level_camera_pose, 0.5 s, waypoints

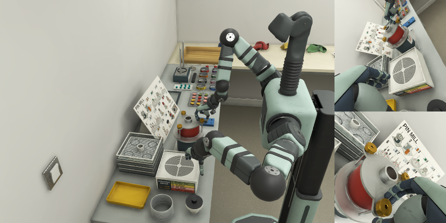R 146 904 1277, 1 100 1, -83 0 55, 36, tips 13 15 104, 20 64 105, 5 63 105, -8 34 55. L 78 824 848, 0 100 0, 31 0 -95, 81, tips 13 11 103, 18 -89 104, 3 -90 105, -11 -90 102. Base. Camera 1118, -3 55 84, 100 5 0
R536726569501600501417500555036t500500500i500500500m500500500r500500500 L519706462500600500531500405081t500500500i500500500m500500500r500500500 B500500500

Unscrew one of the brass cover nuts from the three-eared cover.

R536726569501600500504500600036i500501500m499500500 Lt500499500 B500501500
